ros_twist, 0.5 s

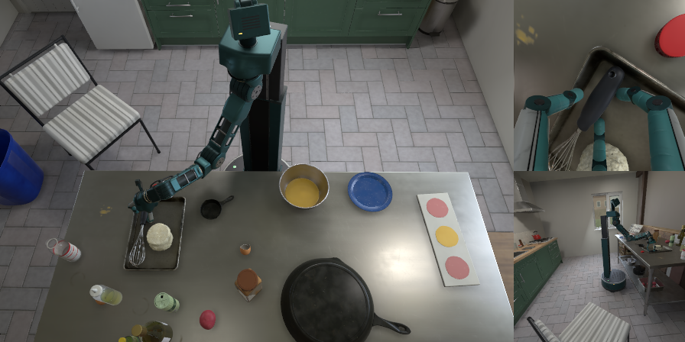R 584 -325 917, 14 -27 -95, -27 91 -30, 57, tips 0 -37 152, 33 19 152, -32 18 152. Base. Camera 956 339 2306, -45 -16 -88, -29 96 -2

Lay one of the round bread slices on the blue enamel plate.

twist: {linear: {x: 0.043, y: 0.063, z: 0.160}, angular: {x: 0.07, y: 0.05, z: 0.15}}
gripper: {position: 0.099}
thumb: {thumb_x: 0.000, thumb_y: -0.045, thumb_z: 0.000}
index: {index_x: 0.033, index_y: 0.019, index_z: 0.000}
middle: {middle_x: -0.040, middle_y: 0.023, middle_z: 0.000}
cmd_vel: {linear: {x: 0.000, y: 0.000}, angular: {z: 0.000}}
